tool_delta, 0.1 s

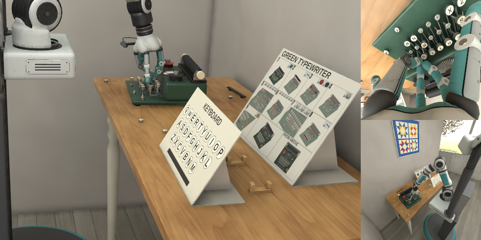R -63 485 1891, 25 97 5, 95 -26 18, 3, tips 0 -8 145, 109 -36 132, 7 8 146, -7 8 146, -110 -36 131. Base. Camera 580, 2 33 94, 100 -7 0

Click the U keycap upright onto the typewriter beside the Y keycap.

R501498501500504488497t500500500i501500499m498499499r502499499l499500499 B500500500
